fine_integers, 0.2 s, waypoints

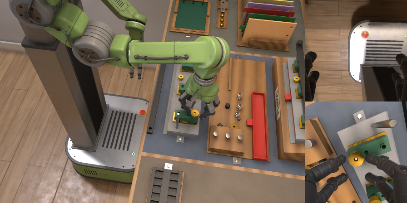R 406 -220 893, 0 0 -100, -94 35 0, 32, tips 18 -24 147, 18 24 147, -18 23 147, -18 -23 147. L 126 179 602, 0 0 -100, 0 -100 0, 126, tips 18 74 147, 18 -74 147, -18 -74 147, -18 74 147. Base. Camera 357 -750 1692, -10 55 -83, 99 17 -1
40634,-21952,89286,17872,-25791,37,3153,1822,-2397,14685,1842,2356,14661,-1842,2334,14661,-1842,-2349,14672,12634,17933,60249,-31415,-5,18,12610,1842,7400,14657,1842,-7407,14654,-1842,-7406,14654,-1842,7408,14654,0,0,0

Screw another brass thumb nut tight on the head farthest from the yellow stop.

39418,-21952,89286,25922,-17683,58,767,1822,-1540,14684,1842,1655,14662,-1842,1640,14661,-1842,-1655,14672,12695,17960,60223,-31414,-6,11,12610,1842,7400,14657,1842,-7407,14654,-1842,-7406,14654,-1842,7408,14654,-9,-4,0
